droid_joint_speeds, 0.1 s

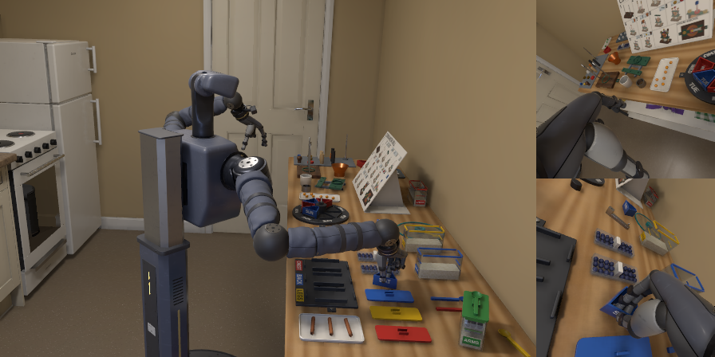R joints 111 128 -108 100 108 -65 -52, 267 -598 33, 5 2 -100, 94 33 5, 0, tips 15 39 124, 24 52 125, 7 53 125, -10 40 62, -21 39 56. L joints 98 56 -66 126 77 -99 66, 460 200 254, 0 0 -100, -100 0 0, 96, tips 15 12 123, 23 -106 124, 6 -106 125, -10 -40 66, -21 -39 60. Torso joints 652. Base. Camera -924 -1321 744, 66 69 -29, 72 -69 3

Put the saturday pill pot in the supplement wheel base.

[-0.13, -0.09, 0.43, 0.04, 0.11, -0.30, 0.13, 1.00, 0.000, 0.000, 0.000, 0.000, 0.000, 0.000, 0.000, 0.000, 0.000, 0.001, -0.001, -0.017, -0.009, 0.003, -0.009, 0.00, 0.00, 0.00, 0.00, 0.00, 0.00, 0.00, 0.00, 0.000, 0.000, 0.000, 0.000, 0.000, 0.000, 0.000, 0.000, 0.000, 0.000, 0.000, 0.000, 0.000, 0.000, 0.000, 0.000, 0.000, 0.000, 0.00]
